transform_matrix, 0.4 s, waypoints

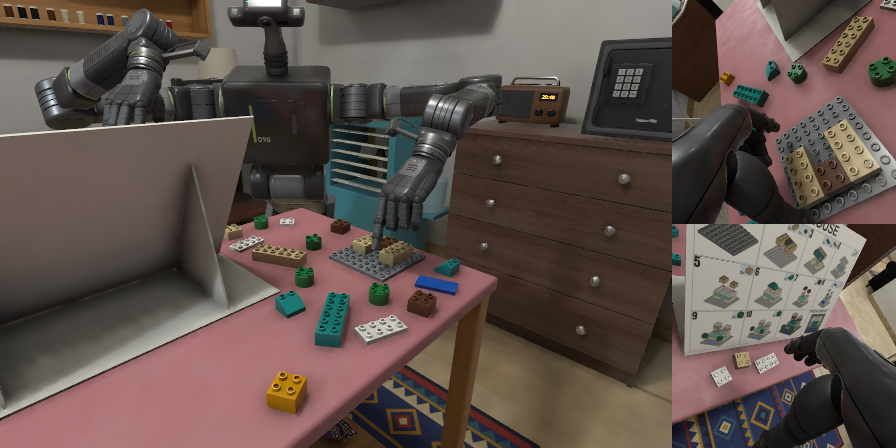R 528 -166 192, 0 0 -100, 100 0 0, 96, tips 15 -12 123, 21 106 124, 4 106 125, -13 107 122, -28 104 102. L 594 287 56, 0 0 -100, -73 68 0, 72, tips 15 12 123, 15 -106 124, 6 -44 74, -10 -40 66, -21 -39 59. Base. Camera 1223 198 317, -93 -3 -36, -3 100 0
right matrix: 0.000 1.000 -0.004 0.528 1.000 0.000 0.000 -0.166 0.000 -0.004 -1.000 0.192; gripper: 0.096; thumb: 0.015 -0.012 0.123; index: 0.021 0.106 0.124; middle: 0.004 0.106 0.125; ring: -0.013 0.107 0.122; little: -0.028 0.104 0.102
left matrix: -0.680 -0.733 -0.004 0.594 -0.733 0.680 -0.005 0.287 0.006 0.000 -1.000 0.056; gripper: 0.072; thumb: 0.015 0.012 0.123; index: 0.015 -0.106 0.124; middle: 0.006 -0.044 0.074; ring: -0.010 -0.040 0.066; little: -0.021 -0.039 0.059
base: 0.000 0.000 0.000

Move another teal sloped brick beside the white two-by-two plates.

right matrix: 0.000 1.000 -0.004 0.528 1.000 0.000 0.001 -0.166 0.001 -0.004 -1.000 0.192
left matrix: -0.680 -0.733 -0.004 0.601 -0.733 0.680 -0.004 0.305 0.006 0.000 -1.000 0.072; gripper: 0.061; thumb: 0.015 0.001 0.125; index: 0.015 -0.101 0.125
base: 0.000 0.000 -0.001
